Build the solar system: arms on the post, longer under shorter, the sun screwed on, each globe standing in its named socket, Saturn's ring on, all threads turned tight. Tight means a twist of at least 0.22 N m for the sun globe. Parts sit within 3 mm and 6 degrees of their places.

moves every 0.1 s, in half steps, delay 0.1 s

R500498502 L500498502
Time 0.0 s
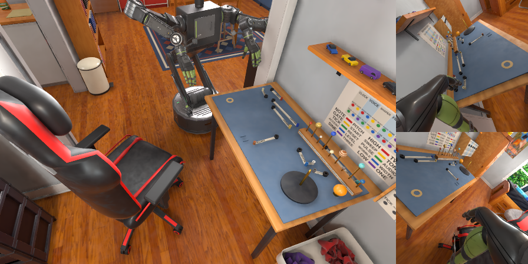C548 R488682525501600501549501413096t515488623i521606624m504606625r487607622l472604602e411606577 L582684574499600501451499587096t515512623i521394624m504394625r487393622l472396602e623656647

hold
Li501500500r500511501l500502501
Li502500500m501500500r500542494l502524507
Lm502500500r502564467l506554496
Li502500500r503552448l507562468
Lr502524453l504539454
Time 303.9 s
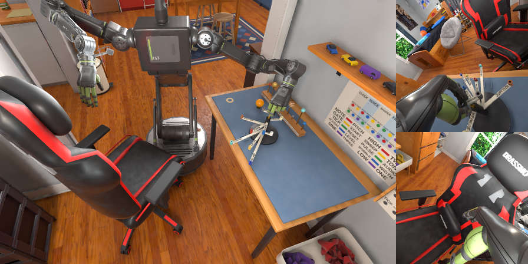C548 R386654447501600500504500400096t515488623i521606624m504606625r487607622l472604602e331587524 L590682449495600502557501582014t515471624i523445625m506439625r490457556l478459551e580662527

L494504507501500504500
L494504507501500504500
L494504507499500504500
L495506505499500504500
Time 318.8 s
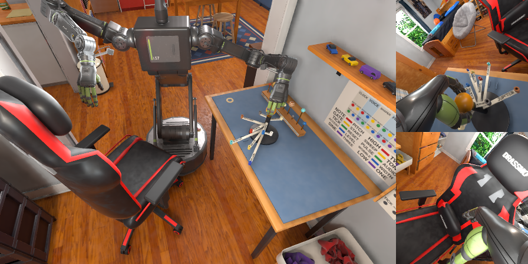C548 R386654447501600500504500400096t515488623i521606624m504606625r487607622l472604602e331587524 L590679451501600499543500590043t516483624i524425625m506424626r490457556l478458551e582658537

L498498500500534500500
L498498500498534500500
L496498499498534500500
L496498499500534500500
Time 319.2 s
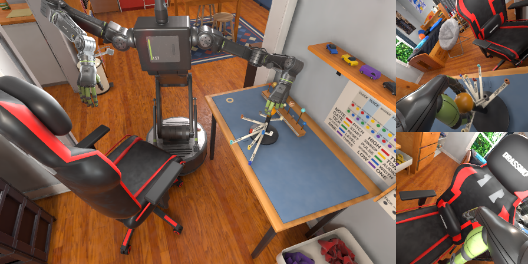C548 R386654447501600500504500400096t515488623i521606624m504606625r487607622l472604602e331587524 L590679451501600499565501576043t516483624i524426625m506424626r490457556l478458551e584654533

L498498500500534500500
L496498499500534500500
L496498499500534500500
L496498499500534500500
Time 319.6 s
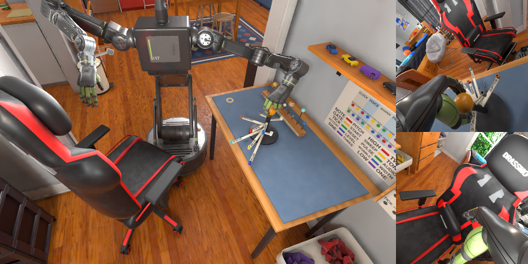C548 R386654447500600500504500400096t515488623i521606624m504606625r487607622l472604602e331587524 L590679451501600499583500556043t516483624i523426625m506425626r490457556l478458551e584651527

L496500499500532500500t500482497i499507499m500508498
L496500499500518500500t500494499i500502499m500503499
L496500499500506500500t500501500i500499500m500499500
Lt500503500i500497500m500497500
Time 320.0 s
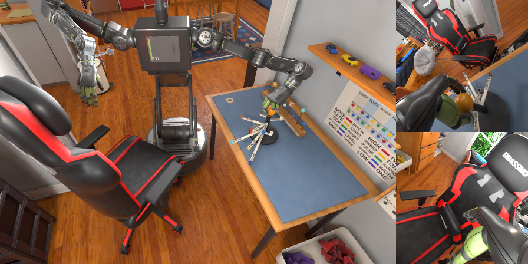C548 R386654447500600500504500400096t515488623i521606624m504606625r487607622l472604602e331587524 L590679451500600498591500540045t516485624i524426625m506425626r490457556l478458551e583650522

Lt500504500i500495500m500494500
Lt499503500i500494500r500502504l501502502
L498498502r500501504l500501503
Lt499500500r500502507l500501504
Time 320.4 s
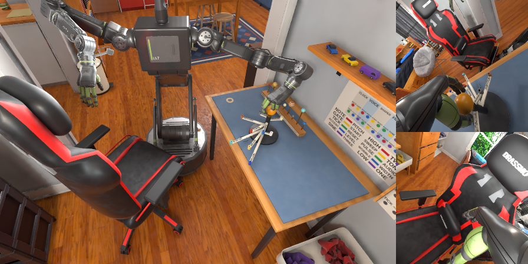C548 R386654447501600500504500400096t515488623i521606624m504606625r487607622l472604602e331587524 L589680451500600498592501540054t516489624i524420625m506419626r490458558l478459552e583650522

L498496500500498500500t499504500i500494500m500495500l500501503
L498494500500490502500r500500504l501503504
L500492500497480505500i500496500r500500502l501502503
L500490502496472509500r500500502l501500504
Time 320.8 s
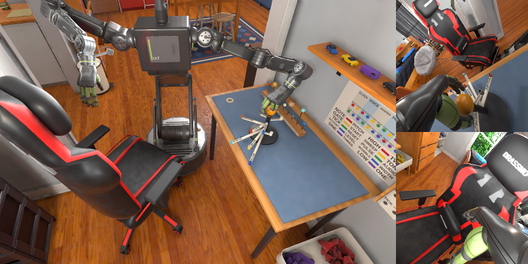C548 R386654446501600500504500400096t515488623i521606624m504606625r487607622l472604602e331587524 L589679451499600498589502545063t515492624i524414625m506414626r490459564l479461557e584651524

L500490502496468509500l500500502
L500490502494468509500r500500502
L498490502494468509500l500500501
L498490502494468507500e494520534
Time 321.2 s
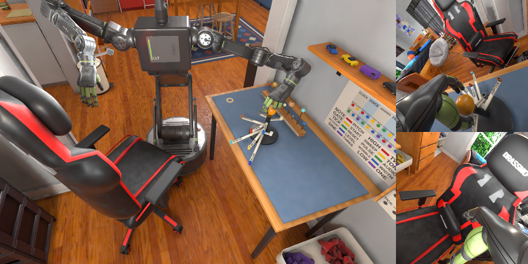C548 R386654447501600500504500400096t515488623i521606624m504606625r487607622l472604602e331587524 L589677451493600493576510565064t515493624i524414625m506414626r490459566l478461559e584653532

L500490502492470506500e491524531
L500490502492474506500
L499492496495478505500
L500496473498484502500
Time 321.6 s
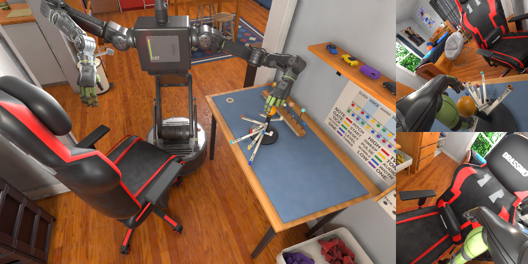C548 R386654447501600500504500400096t515488623i521606624m504606625r487607622l472604602e331587523 L589675451490599486559517579064t515493624i524414625m506414626r490459566l479461560e582658537

L501498451500490500500
L497498448500492500500t500499500
L490498453498492500500t500492501
L478500462498494502500t503489501
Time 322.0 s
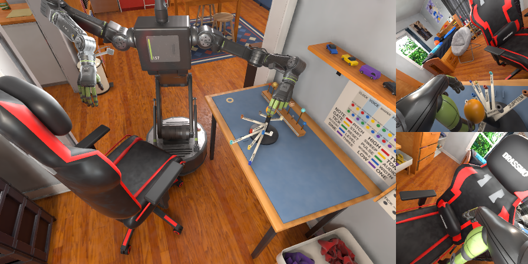C548 R387654447500600500504500400096t515488623i521606624m504606625r487607622l472604602e331587523 L590675443491599486552517584072t510501624i524414625m506414626r490459566l479461560e583655532

L465500472500494502500t508488501
L458500488500492500500t512488501
L456500504500490500500t515492501
L465500521500490502500t515499501
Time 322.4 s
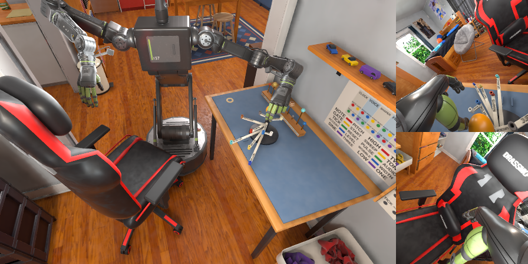C548 R386654446501600501504501400096t515488623i521606624m504606625r487607622l472604602e331587524 L583675437492599485548517586056t510485624i524414625m506414626r490459566l479461560e583656532

L478498532500490502500t508502500
L494500536500492500500t499505500
L505500534500492500500t495506500
L518500529500492500500t494505500
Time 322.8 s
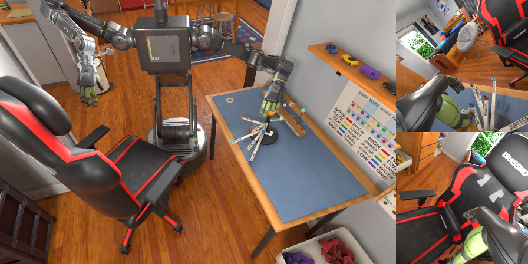C548 R386654447501600500504500400096t515488623i521606624m504606625r487607622l472604602e331587524 L580675444493598484542518589060t520488624i524414625m506414626r490459566l479461560e580661539

L530500521500492500500t495504500
L539500507502492500500t493505500
L541500493502494500500t492504500
L536500477500494498500t490501500
